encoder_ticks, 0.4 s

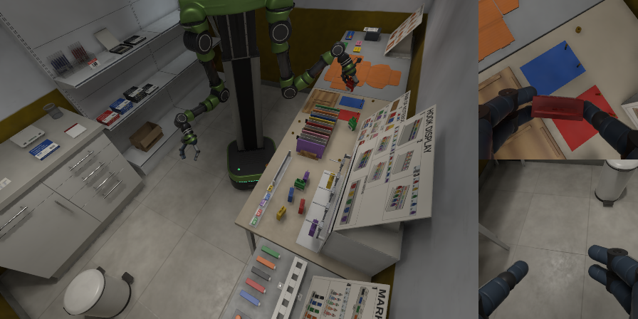R joints 46 -17 114 52 -85 50, 429 -399 -8, 60 -22 -77, -34 -94 1, 64, tips 0 -41 145, 12 40 146, -12 40 146. L joints 83 5 134 26 -98 120, 158 656 188, -13 40 -91, 95 32 0, 44, tips 0 30 145, 12 -31 147, -12 -31 146. Torso joints 607. Base. Camera 1328 -20 996, -64 -5 -77, 6 99 -12
2568,1860,3341,2644,1081,2618,64,0,-41,145,12,40,146,-12,40,146,2991,2104,3568,2349,932,3418,44,0,30,145,12,-31,147,-12,-31,146,607,0,0,2048

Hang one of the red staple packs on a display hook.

2569,1860,3341,2645,1080,2618,64,0,-41,145,12,40,146,-12,40,146,2806,2057,3625,2311,935,3462,29,0,16,140,12,-17,144,-12,-17,143,607,0,0,2048
